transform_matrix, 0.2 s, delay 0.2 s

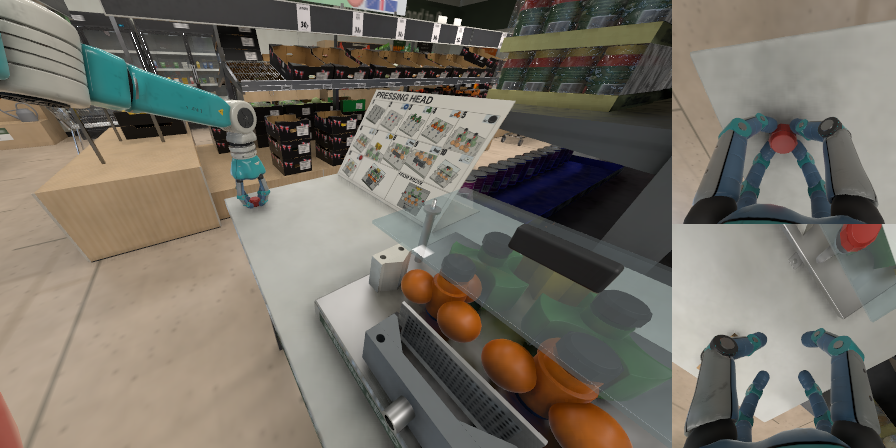R 322 -330 1015, -1 1 -100, 92 -40 -1, 53, tips 0 -33 123, 34 0 124, 0 33 123, -34 0 123. L 519 515 835, 1 -1 -100, 99 15 1, 24, tips 0 18 122, 19 0 122, 0 -20 122, -19 0 122. Base. Head 30 34. Camera 153 44 1131, 72 41 -56, 50 -87 0
right matrix: 0.403 0.915 -0.011 0.322 0.915 -0.403 0.007 -0.330 0.002 -0.013 -1.000 1.015; gripper: 0.053; thumb: 0.000 -0.033 0.123; index: 0.034 0.000 0.124; middle: 0.000 0.033 0.123; ring: -0.034 0.000 0.123
left matrix: -0.146 0.989 0.007 0.519 0.989 0.146 -0.006 0.515 -0.007 0.006 -1.000 0.835; gripper: 0.024; thumb: 0.000 0.018 0.122; index: 0.019 0.000 0.122; middle: 0.000 -0.020 0.122; ring: -0.019 0.000 0.122
base: 0.000 0.000 0.000
head: 0.524 0.593

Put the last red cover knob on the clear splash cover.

right thumb: 0.000 -0.034 0.124; index: 0.033 0.000 0.123; ring: -0.033 0.000 0.123
left matrix: -0.146 0.989 0.007 0.519 0.989 0.146 -0.006 0.516 -0.007 0.007 -1.000 0.849; gripper: 0.009; thumb: 0.000 0.002 0.113; index: -0.005 0.000 0.108; middle: 0.000 0.004 0.108; ring: 0.004 0.000 0.109
head: 0.521 0.594
